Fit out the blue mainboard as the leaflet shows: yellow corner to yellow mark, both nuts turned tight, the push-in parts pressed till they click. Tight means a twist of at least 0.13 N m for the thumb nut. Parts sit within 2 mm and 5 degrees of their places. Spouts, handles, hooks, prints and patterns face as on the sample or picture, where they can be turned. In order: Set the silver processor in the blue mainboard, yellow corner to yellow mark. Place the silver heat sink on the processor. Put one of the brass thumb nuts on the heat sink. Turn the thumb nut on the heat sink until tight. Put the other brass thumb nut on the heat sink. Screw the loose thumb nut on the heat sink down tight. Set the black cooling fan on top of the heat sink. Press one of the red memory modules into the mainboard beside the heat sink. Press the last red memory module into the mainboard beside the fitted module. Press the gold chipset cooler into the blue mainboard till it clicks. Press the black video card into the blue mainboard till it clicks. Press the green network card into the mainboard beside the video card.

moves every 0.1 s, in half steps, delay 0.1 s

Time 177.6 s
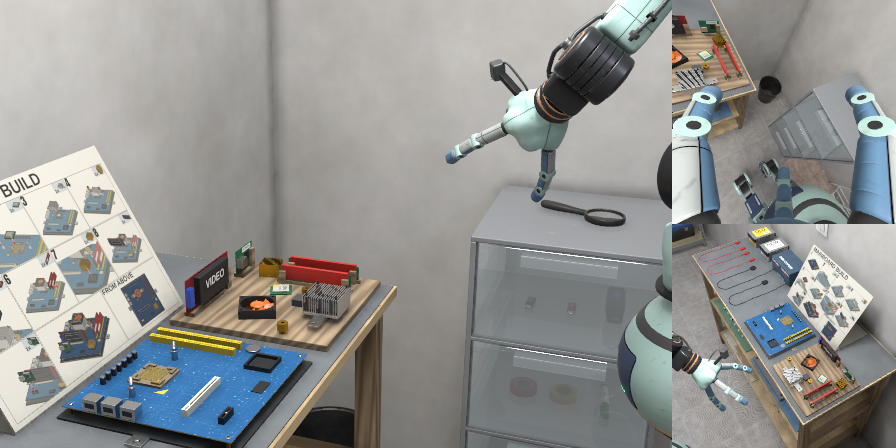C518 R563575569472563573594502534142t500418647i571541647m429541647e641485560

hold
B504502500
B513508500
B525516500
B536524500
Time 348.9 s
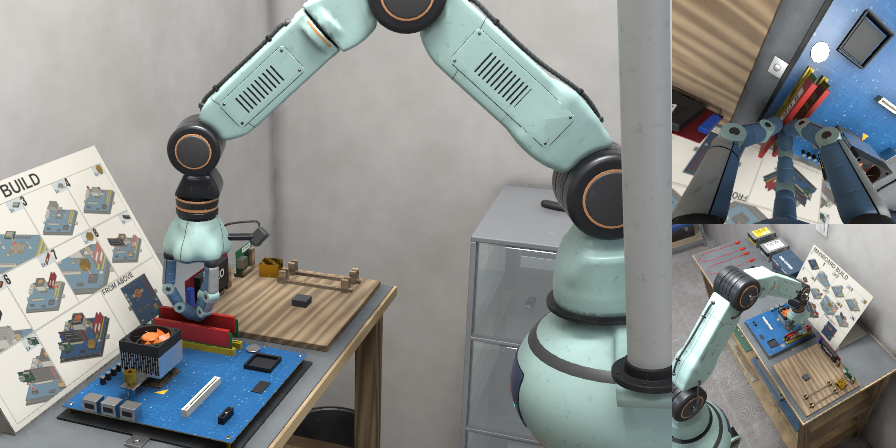C518 R449629543495600502466500406001t500490645i504505645m494505645e522514540

hold
hold
R500500500502500501500
hold
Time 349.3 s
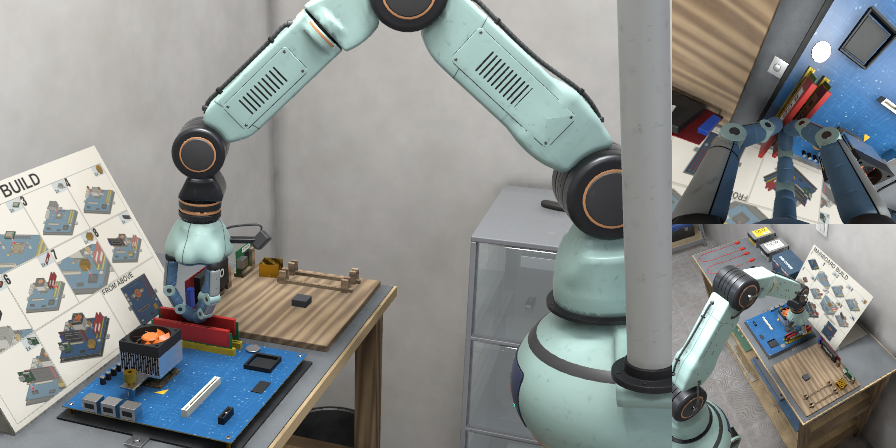C518 R449629543493600502465500406001t500490645i504505645m494505645e522513540

R500504500
R502508501
R502512501
R500516500m535477461
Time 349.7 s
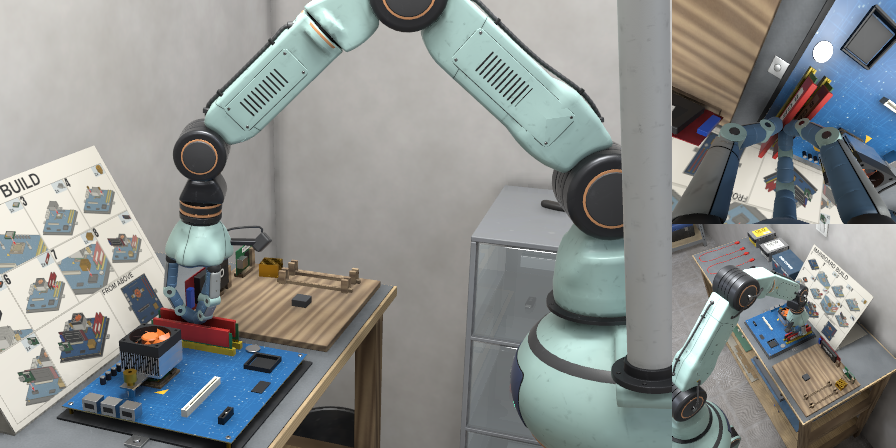C518 R449630543493600503466500406001t500490645i504505645m494506645e522513540

R500520500500500500500
R500524500
R500528500
R500532500i465476459
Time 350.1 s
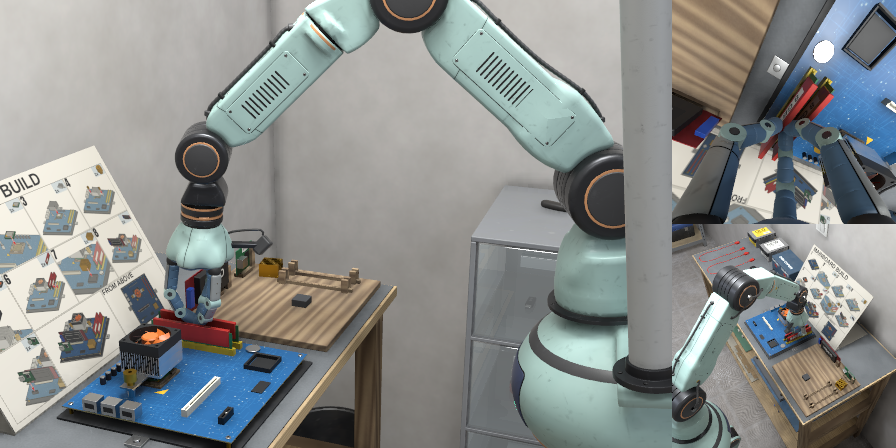C518 R449631543492600503466500406000t500490645i504506645m495506644e522514540

R499530502
hold
hold
R499534502
R499540502
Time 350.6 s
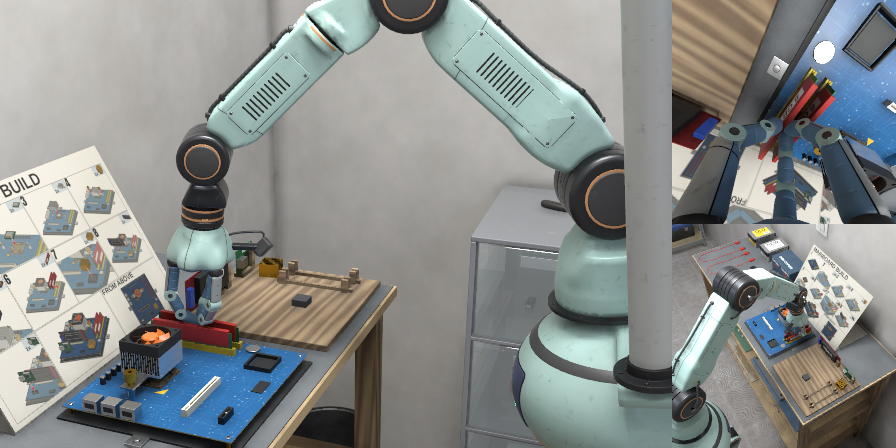C518 R449631543492600503466500406000t500490645i504506645m495506644e522514540

R497544503
R497548503
R497552503
R497556503t500531477
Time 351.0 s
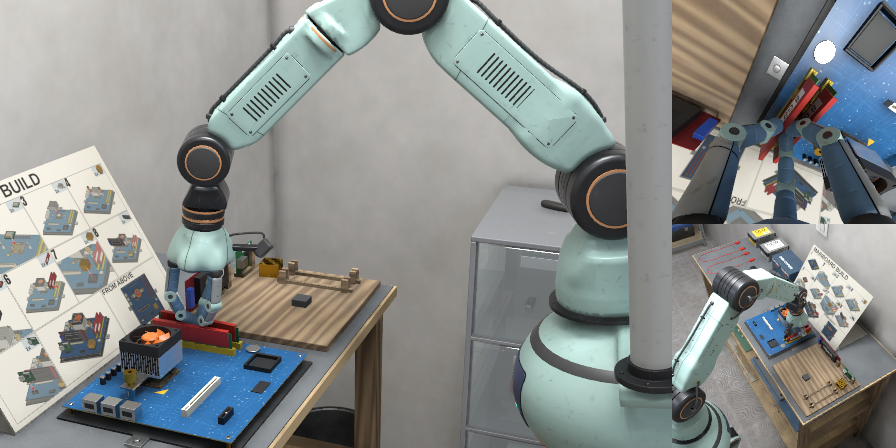C518 R449632543491600503466500406000t500491644i504506645m495506644e521514540

hold
hold
R499538502t500517490i479486483m521486484
R499524502t500501500i499500500m501500500
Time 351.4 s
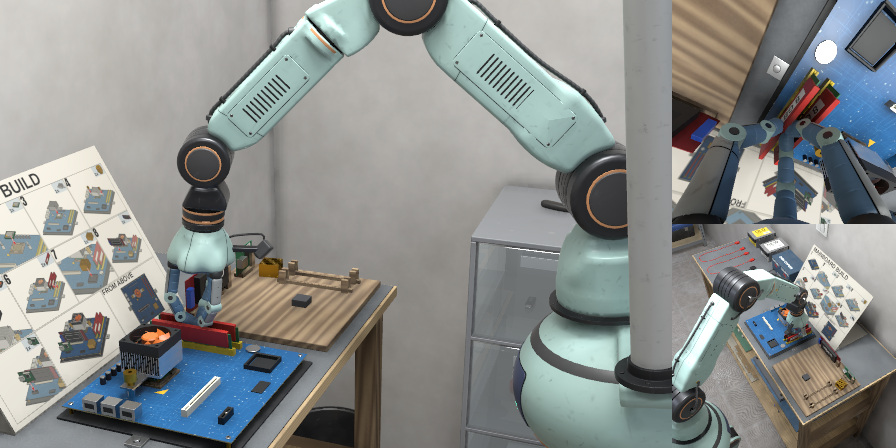C518 R449632543491600503466499406000t500491644i504506645m495506644e521515540

R499512502t500498500i501501500m499501500
R499502502t500497500i502501500m498501500
R500482500
R500468500
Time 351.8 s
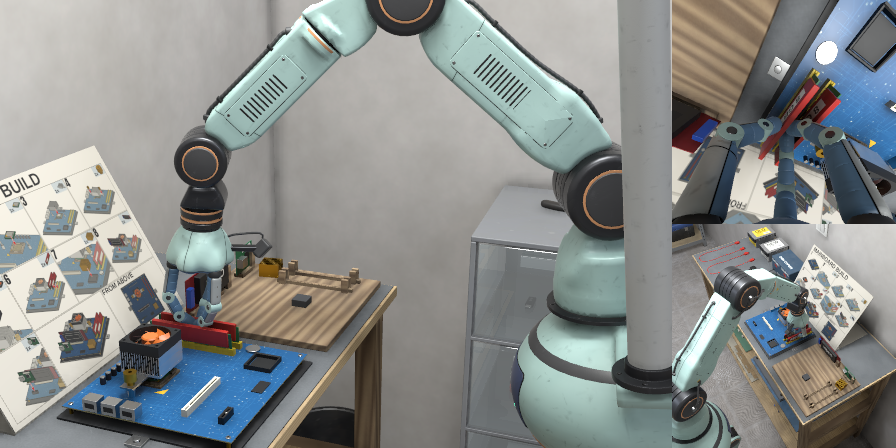C518 R449632543493600503466500406005t500489645i505508645m492508645e521515540

R500474500
Rt500499501i505501501m497500501
Rt500498502i506500501m496500501
R500500500t500497502i506500501m495500501
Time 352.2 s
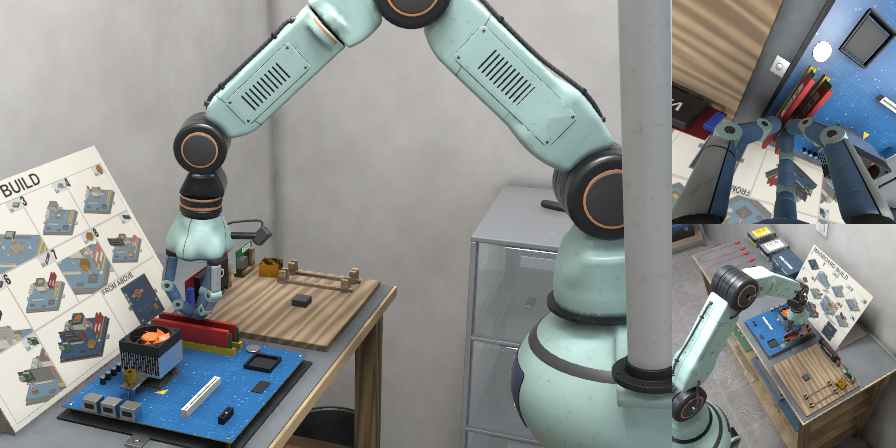C518 R449627543493600503466500406008t500487644i508508645m491508645e523512540

R502498501500502500500t500493501i508502500m492503501
R504484508497508500500t500481501i517509501m483508501
R508470519496516499500t500471500i526514500m474514500
R514468540494524498500t500476500i522512500m478512500
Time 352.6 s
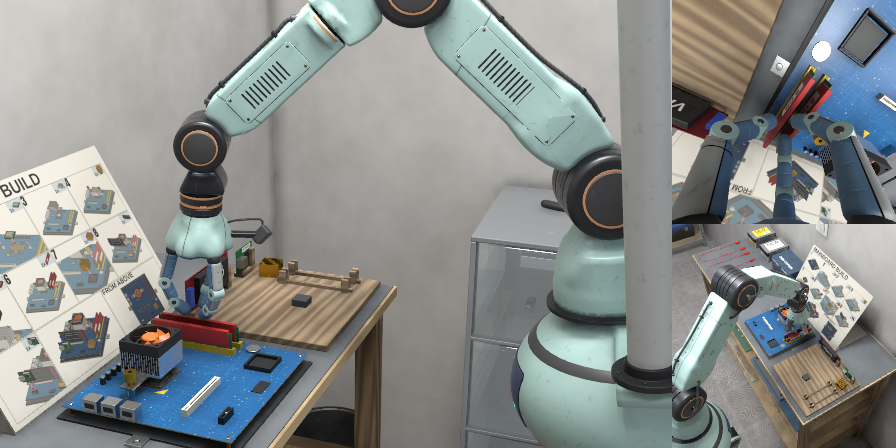C518 R449626544493600502463500407026t500478647i518511646m482511646e524512540

R522474559491532498500
R525484571490540497500
R527492575489544494500
R526498573489546494500
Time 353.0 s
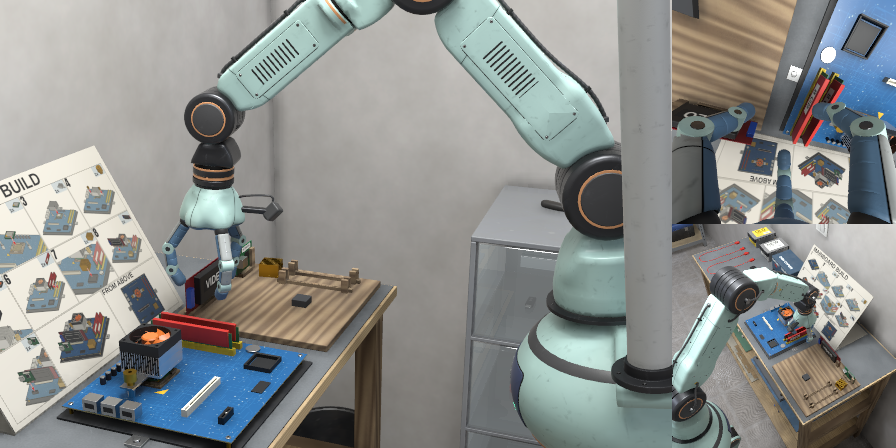C518 R454620555494600498442495418074t500455647i539522647m461522646e528508546

R526500570489548494500
R525500568491548492500
R524502566489546491500
R523502564489546491500
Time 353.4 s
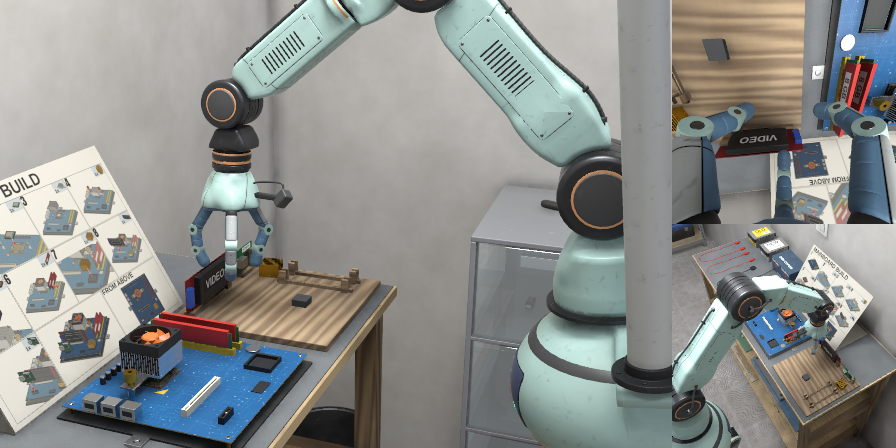C518 R459620570497600492417493444075t500454647i540523646m461523646e530508553

R523502564492546491500
R524502566493546489500
R525500568493546489500
R523500570492546488500
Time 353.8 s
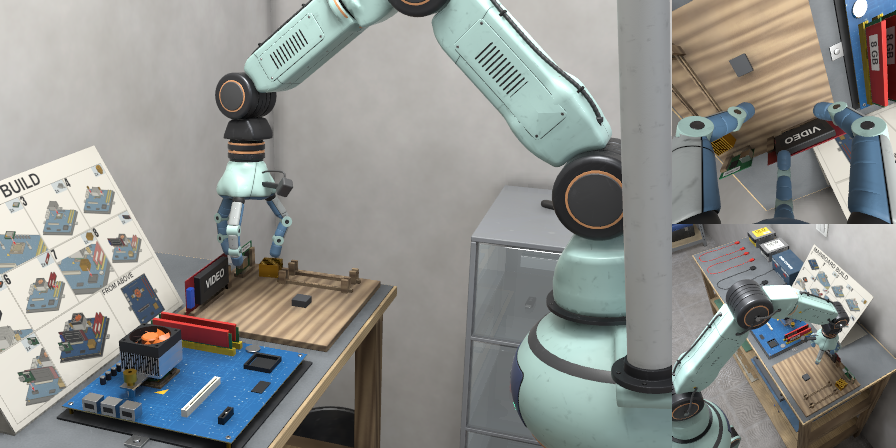C518 R465620584500599485403496476075t500454647i540523646m461523646e531511561

R525502571492546488500
R526504573493544487500
R528508571494540488500
R523516564495534491500
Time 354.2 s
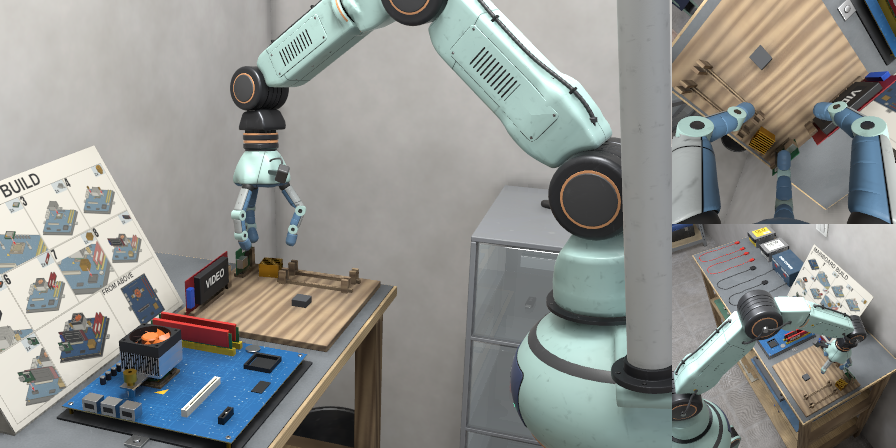C518 R470620599503598479401505510075t500454647i540523646m460523646e531515570

R519524553496528492500
R512530536498520493500
R506532518498512496500
R503524505500506497500
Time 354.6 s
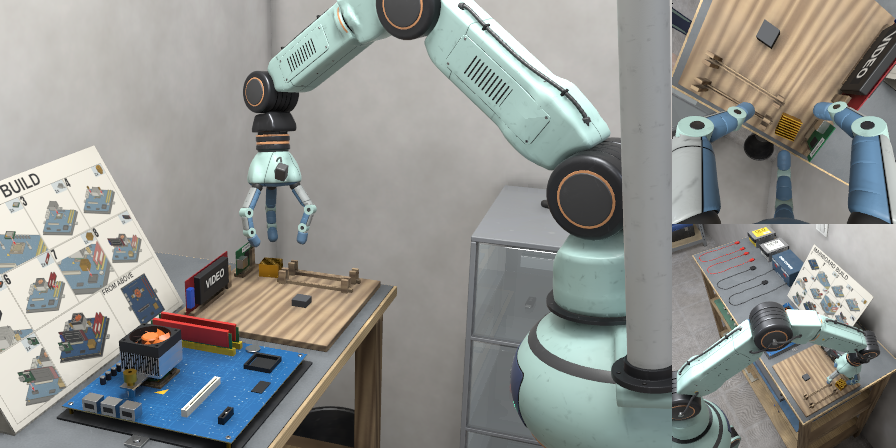C518 R474624610504597475406512531075t500454647i540523646m460523646e530521578

hold
hold
hold
R497512500
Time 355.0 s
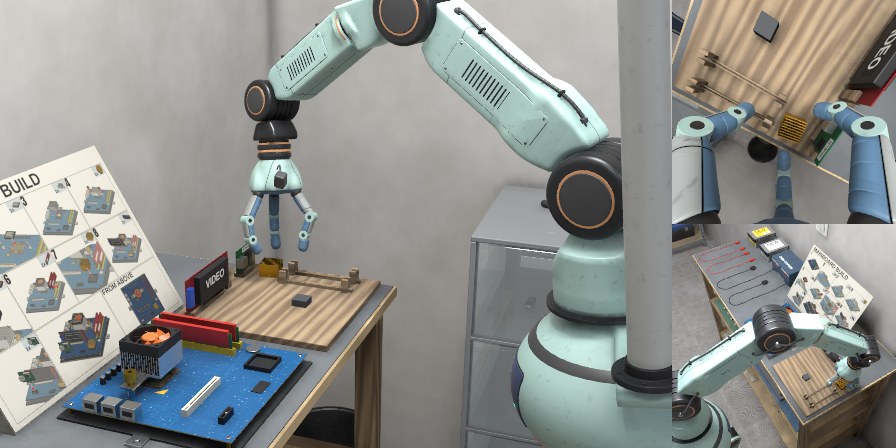C518 R475627611504596474407513533075t500454647i540523646m460523646e529522579

R496522499
R496528499502498501500
R498528499
R500528500
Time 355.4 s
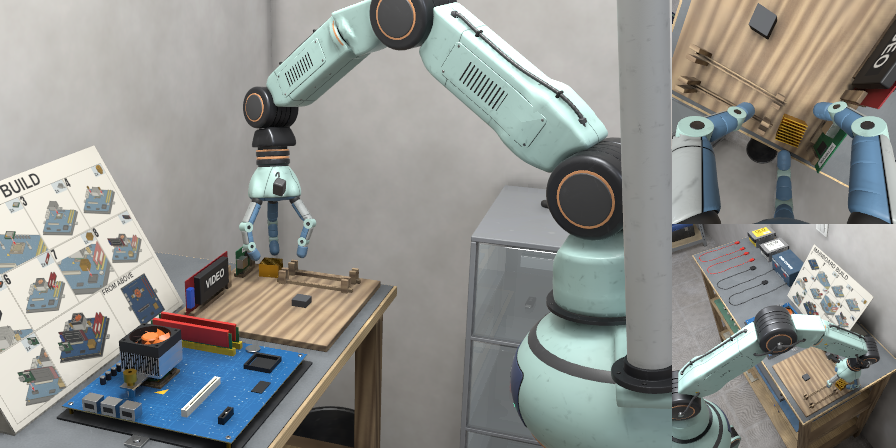C518 R474631611504597475406513533075t500454647i540523646m460523646e528524580

R500524497
R496514489
R496506479
R496500473
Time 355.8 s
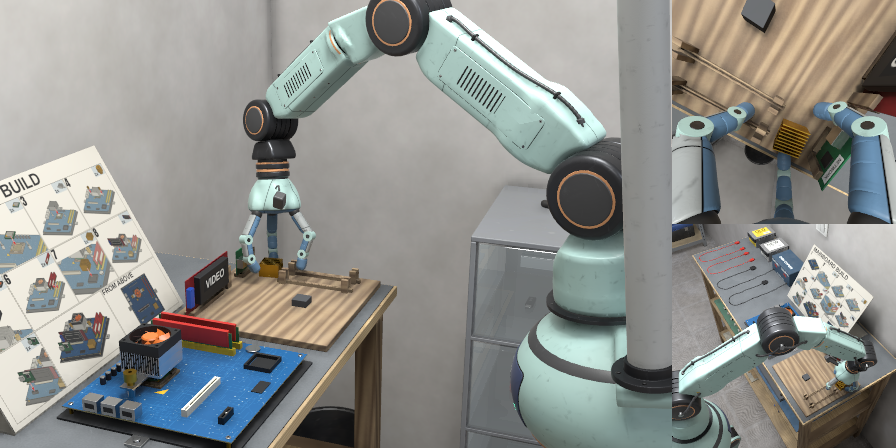C518 R474636610504597475406513533075t500454647i540523646m460523646e527526580

R494498472
R494500472
R496500473
R496500473
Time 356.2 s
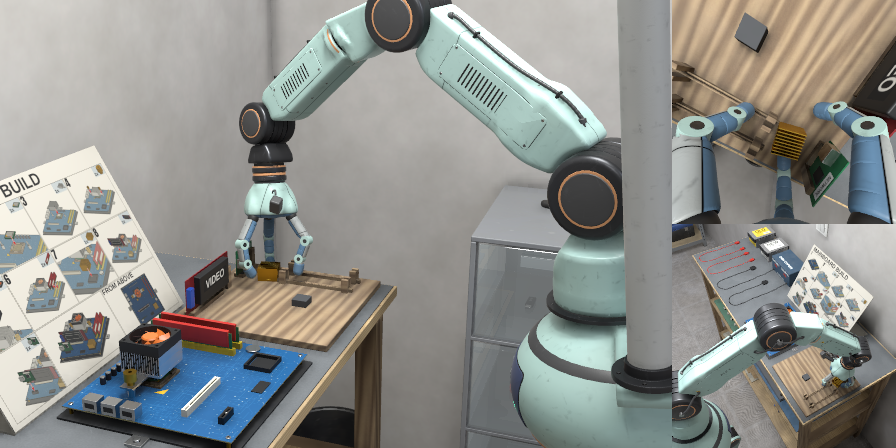C518 R472636604504597475406512533076t500454647i540523646m460523646e526524577

R496500473
R493500474
R496500473
R496500473
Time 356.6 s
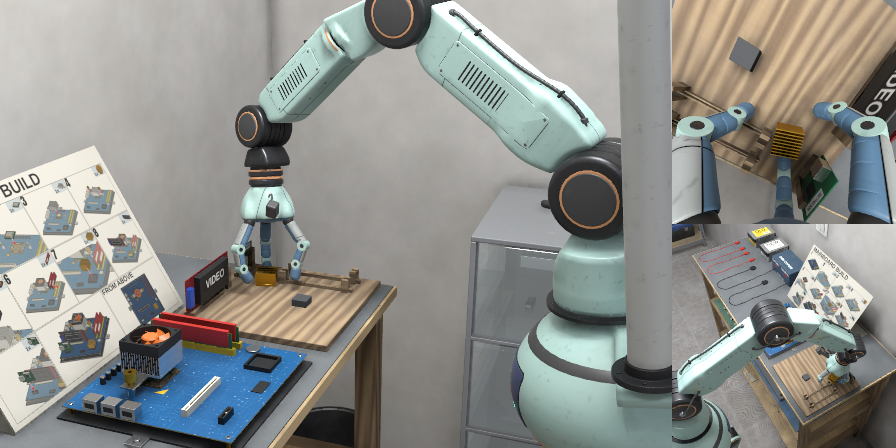C518 R471636598504597475406512533076t500454647i540523646m460523646e526523574

R495500478
R498496490
R500490500
R500478503
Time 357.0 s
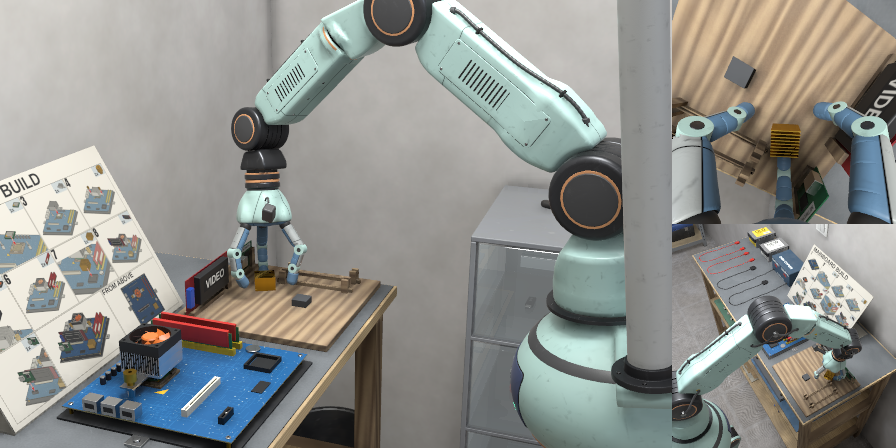C518 R471636594504597475406513533076t500454647i540523646m460523646e525521572

R502470501
R503466500
R500468500
R500478500
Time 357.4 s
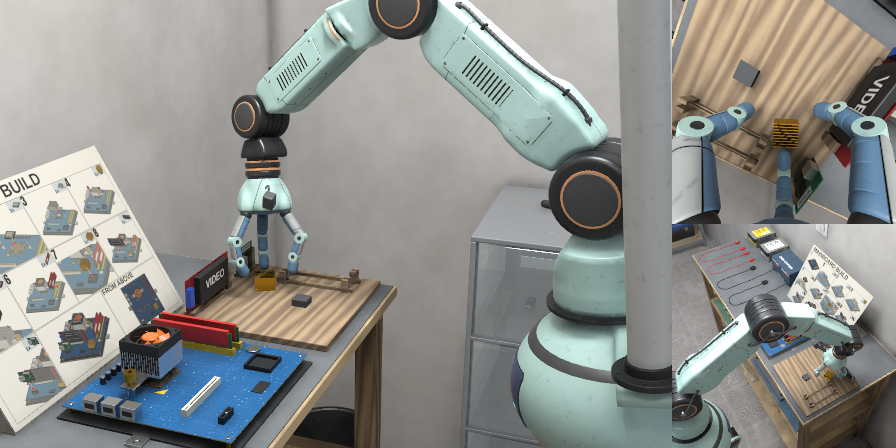C518 R471630594504597475406512533076t500454647i540523646m460523646e527519571

hold
hold
hold
R499490502502476507500t500512500i490494500m510494500
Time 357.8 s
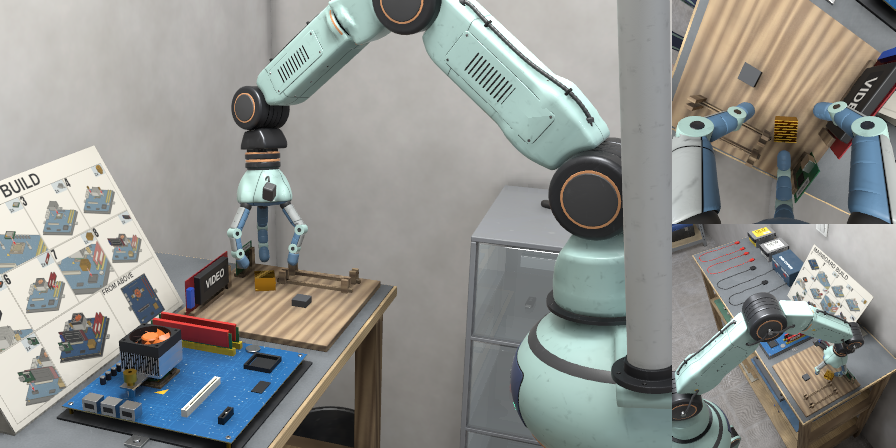C518 R471627594504597475406512533076t500454647i540523646m460523646e528517571

R499480502504450514500
R499478502504440514500t500511500i490494500m510494500
R499480502506440512500t500505499i493496499m506496499
R498484506506440512500t500517494i479488492m521488492
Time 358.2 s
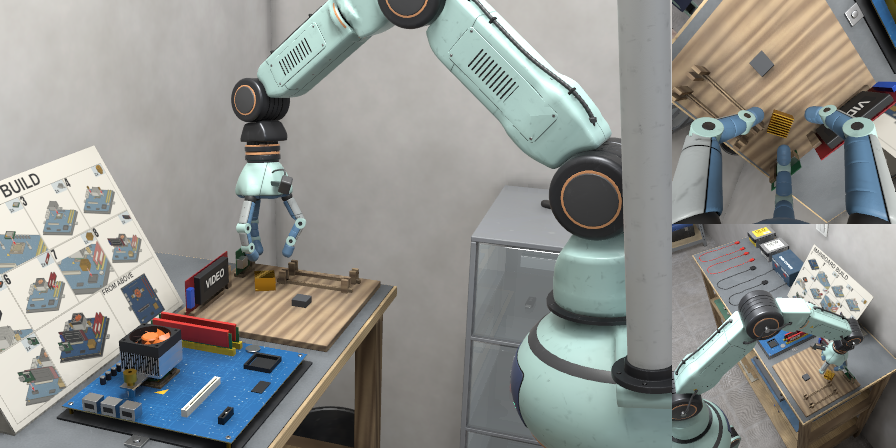C518 R471624595504598479400503499052t500466647i530517647m470517646e530515569

R497486507506438512500t500506498i493496498m507496498
R497492510506438512500t500497502i504502502m497502502
R496498512507438511500t500491503i510506504
R496506512507438511500
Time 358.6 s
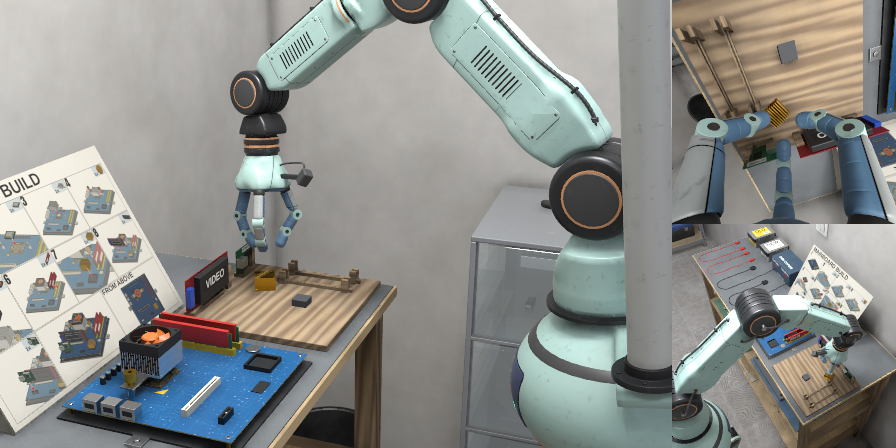C518 R470621597503599484411495454039t500471646i523513645m477513645e531513568

R495512509508438509500
R498514506507440508500
R499516504507438508500
R500516503508438506500
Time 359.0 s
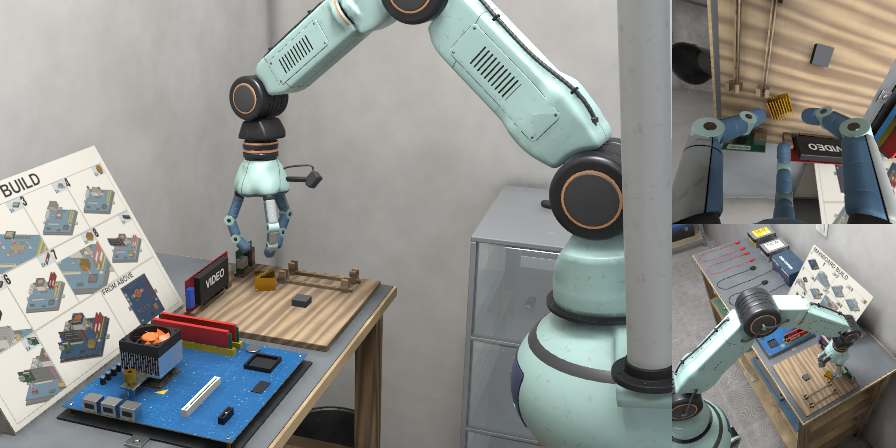C518 R469624599502600490442493419048t500468646i527516646m473516647e530513567

R500516500509438505500
R500518500507438503500
R500520500507440503500
R500524500507444503500
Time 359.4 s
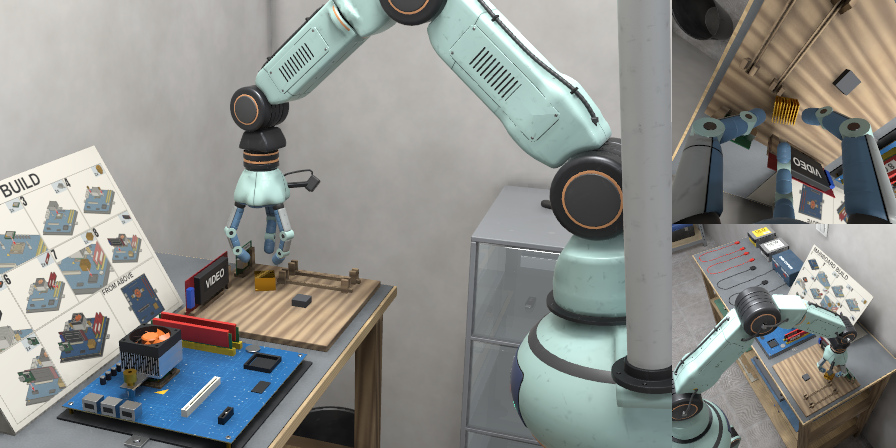C518 R469628599501600496485496401048t500468646i528516646m473516647e530514566

R498526499506454502500
R500518500503474500500
hold
hold
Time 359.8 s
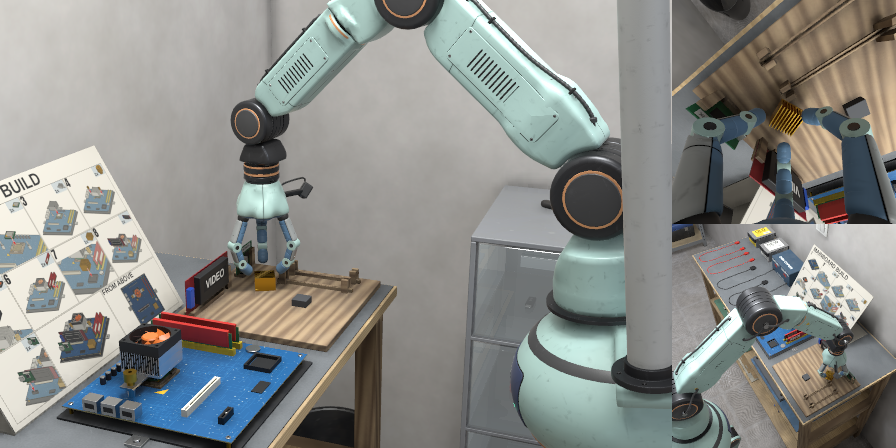C518 R469632599501600499512499401048t500468646i528516646m473516647e528515566

hold
R501510498502500501500
R500520497
R500524497502498501500
R500520500
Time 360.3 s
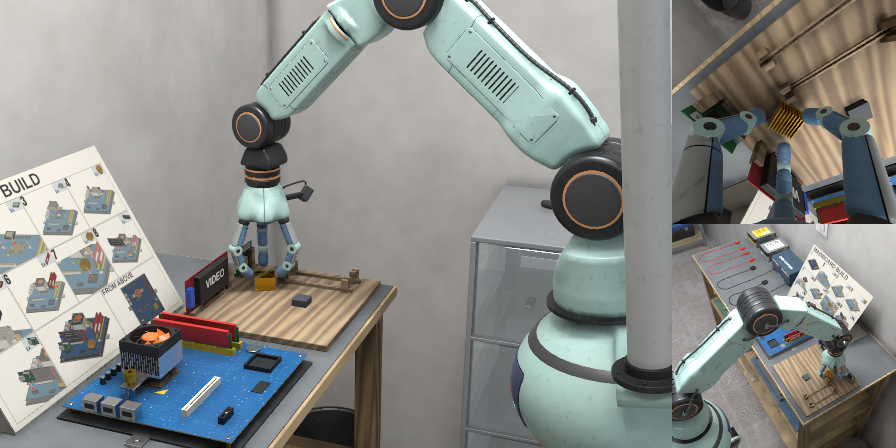C518 R469634599500600500512500401048t500468646i528516646m473516647e528516566

R500512500
R500504500
hold
hold
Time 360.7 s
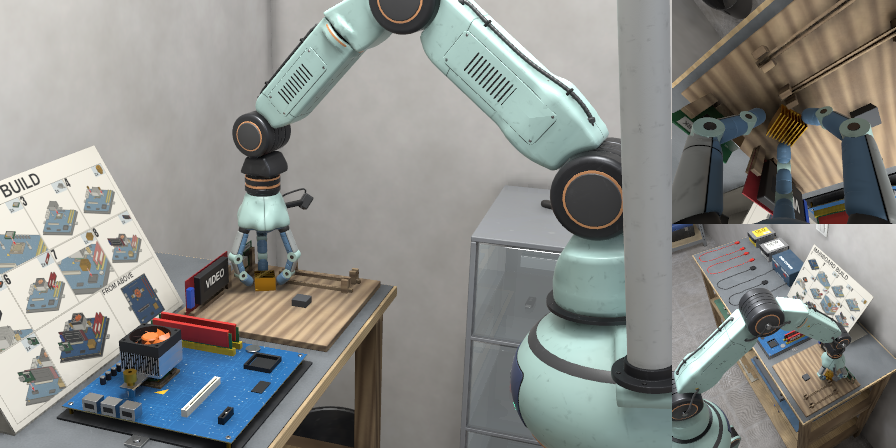C518 R469637599500600501513501401048t500468646i528516646m473516647e527517567

Rt500504500i496498500m505498500
R501500498
Rt500504500i496498500m505497500
Rt500504500i496498500m502499500
Rt500504501i500501500m500500499
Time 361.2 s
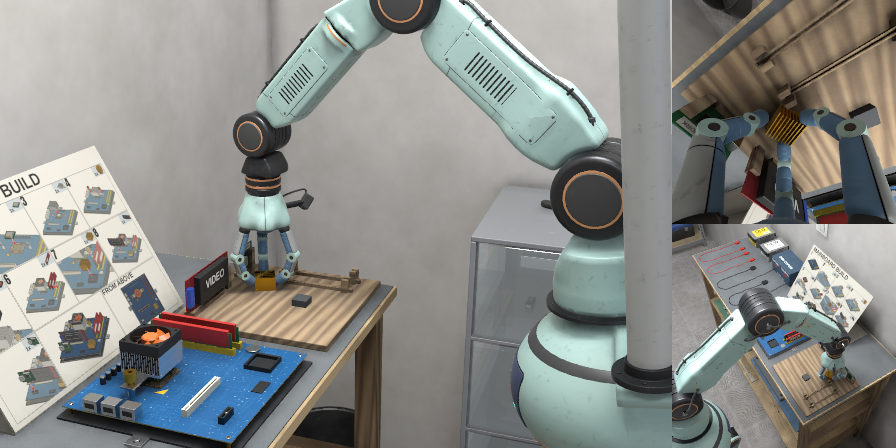C518 R469637599500600501513501401040t500472646i525514647m476514647e527517566

Rt500504501i500501500
Rt500505500
Rt500506500
Rt500506500m500500501
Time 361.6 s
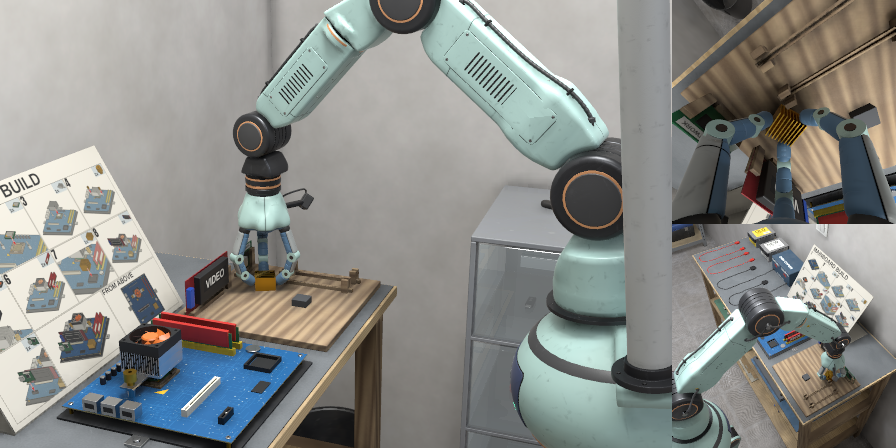C518 R469637599500600501513501401037t500477647i525515647m475514646e527517566

Rt500503498i495497498m504498499
Rt500507496i487492495m511494496
Rt500511494i480488491m518490492
Rt500512494i480489491m519490491
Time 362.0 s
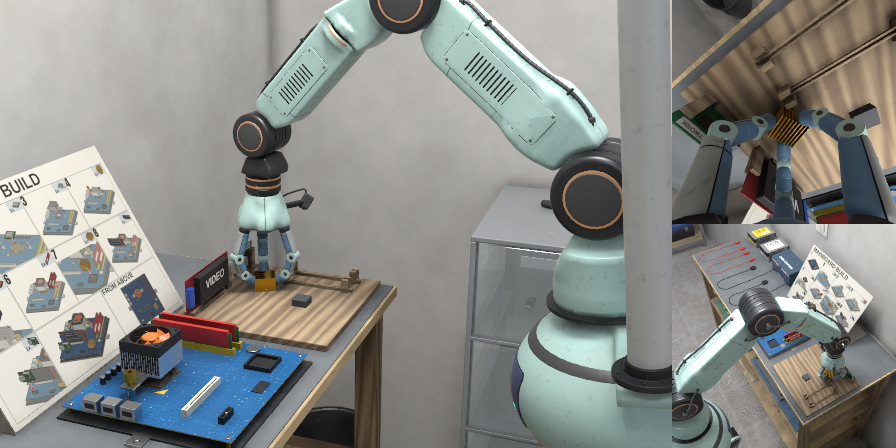C518 R469637599500600501513501401032t500482646i523513646m477513646e527517566

hold
Ri481491491m518492492
hold
R500488500500502500500
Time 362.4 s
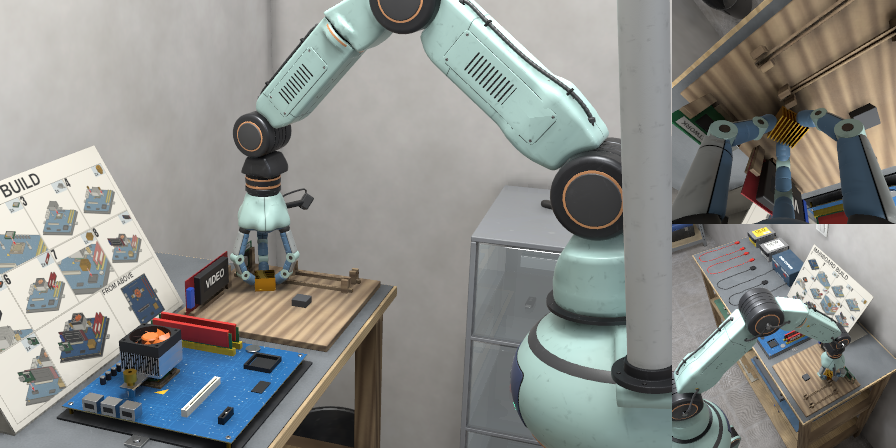C518 R469637599500600501513501401030t500482645i523512646m477512646e527517566

R500470500
R501458486500512500500
R504458460497528500500
R503468438497542500500m519493492
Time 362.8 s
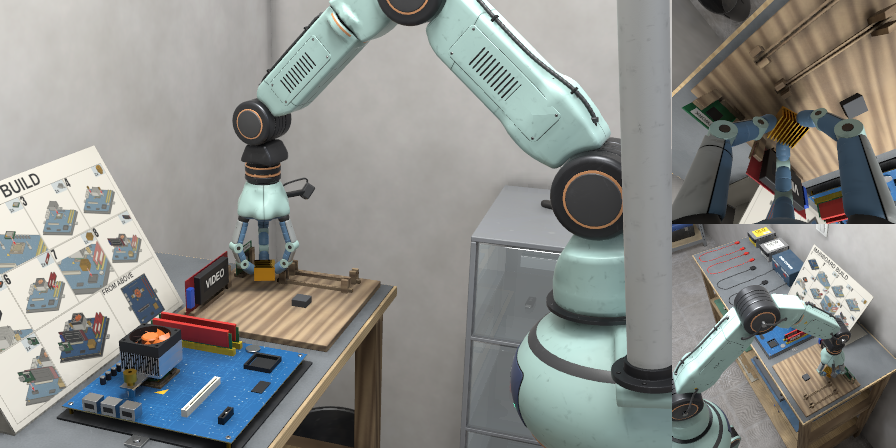C518 R470630597499600501506501400030t500482645i523512646m477512646e529514565

R504484431500548500500
R504494431500550500500
R506500435497548500500
R506500438497550500500
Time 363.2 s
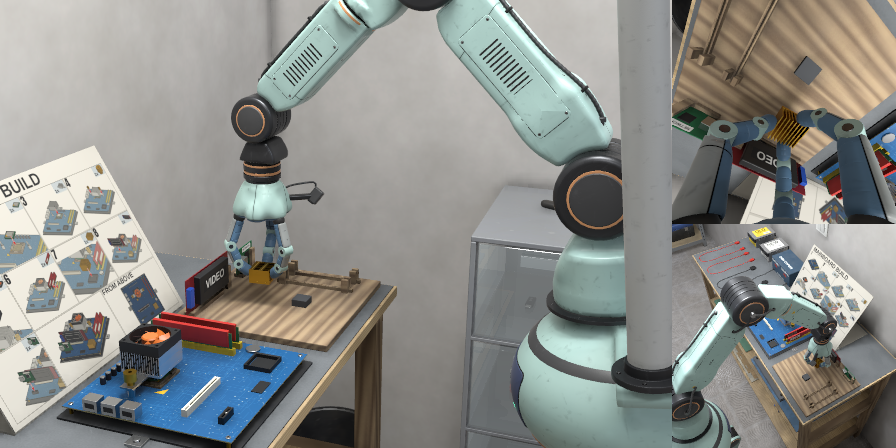C518 R470627582499600501471500404030t500482645i523512646m477512646e532508558

R504500441498550499500
R504500441498550499500
R504500444497550500500
R504500444499550502500
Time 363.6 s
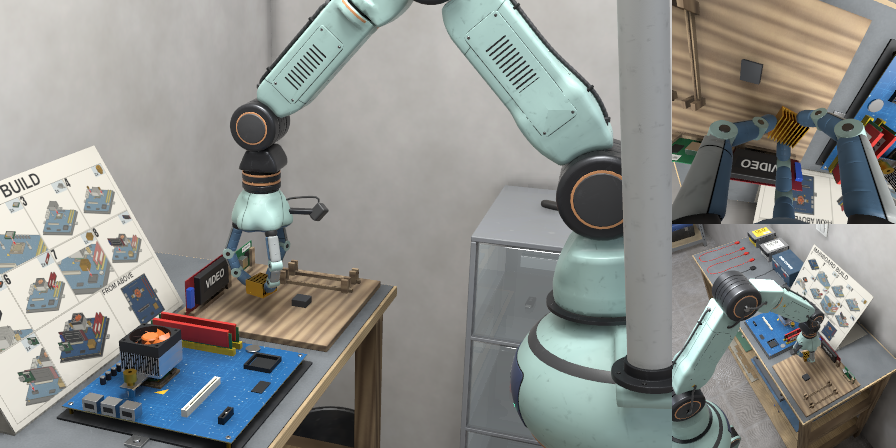C518 R471627569500600500438500422030t500482645i523512646m477512646e533506552

R503500446500550500500
R504500444498550499500
R504498444497550500500t500510496i480492491m519494492
R504498444497550500500
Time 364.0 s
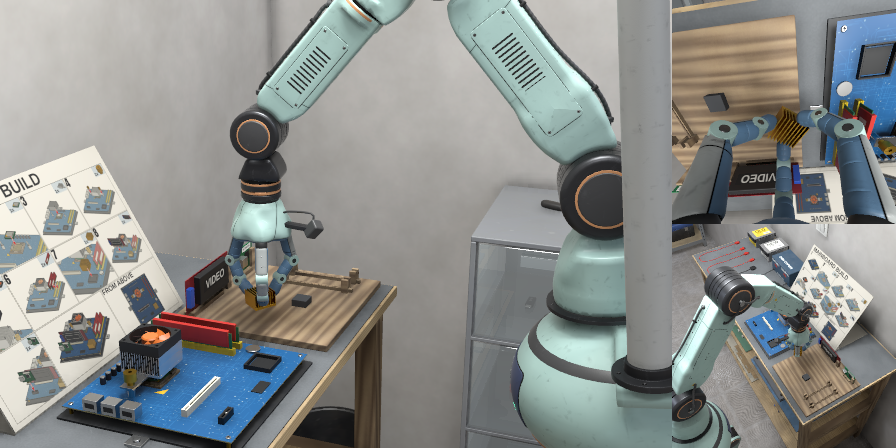C518 R472627557500600500414500450030t500482645i523512646m477512646e534504547

R504500444497550500500
R504500441497550500500
R505500440498550499500
R506500438500548500500
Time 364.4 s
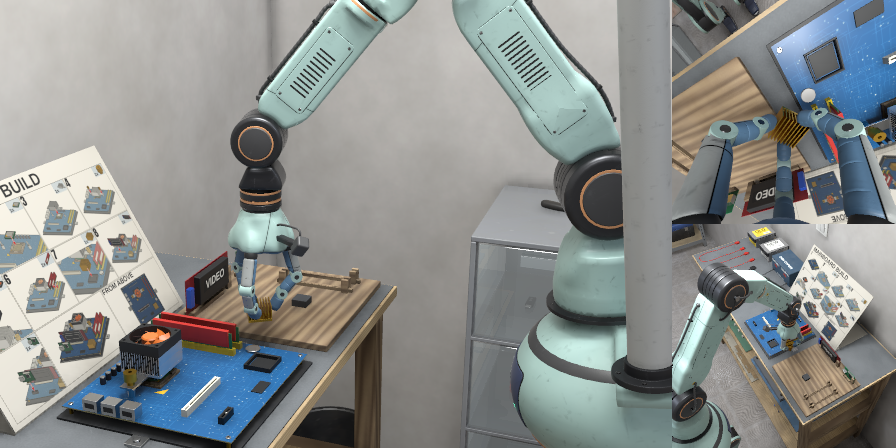C518 R473627545500600500401500485030t500482645i523512646m477513646e535503542

R504500434500548500500
R504502431497548500500
R505508433497544500500
R504516447497536500500
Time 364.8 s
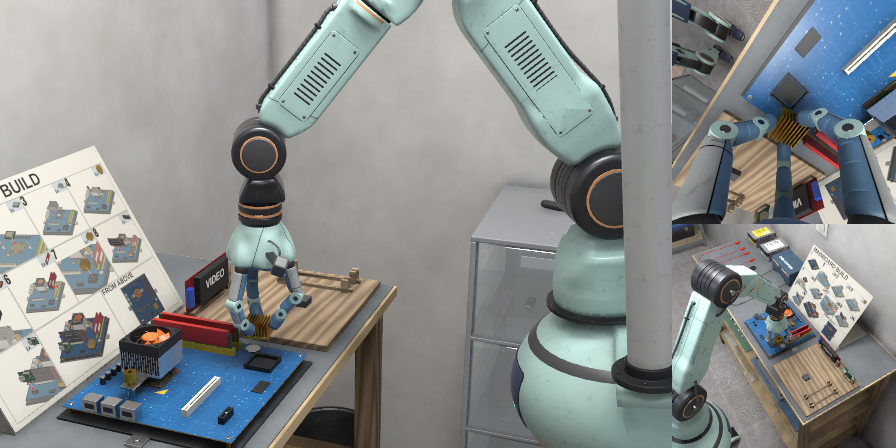C518 R474627531500600500402500520030t500482645i523512646m477513646e535502536

R502526468498524499500
R500526487500512500500i479493490m520494491
hold
R501502498
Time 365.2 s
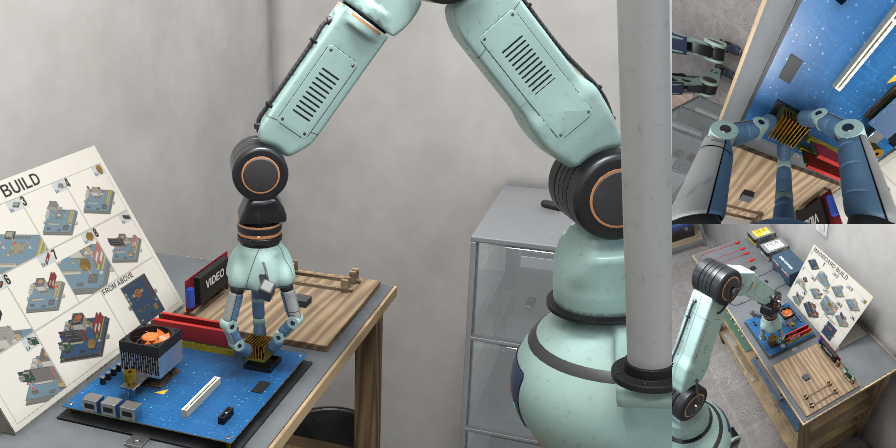C518 R474632525500600500406500535030t500483645i523513646m477513646e532504533

hold
R500500500
R502500501
R504500501
R506500502
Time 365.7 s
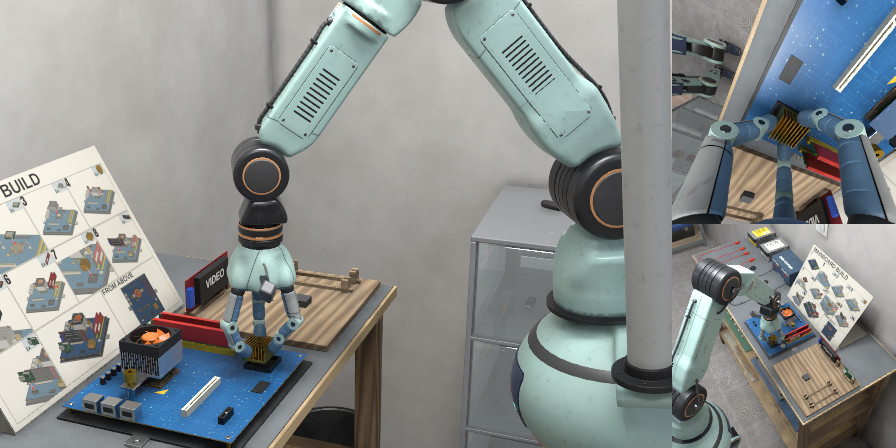C518 R475632524500600500406500535030t500483645i523513646m478513646e532504533

R506502502
R504502501502500501500
Rt500508496
hold
